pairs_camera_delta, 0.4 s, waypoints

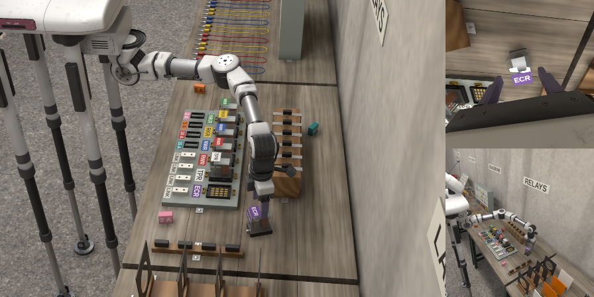R 111 168 1704, 1 78 63, 22 61 -76, 74. Base. Camera 1312, -1 -78 -63

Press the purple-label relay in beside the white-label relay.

position x=+0 y=+40 z=+30 rotation rx=+0.0 ry=-0.1 rz=+0.0
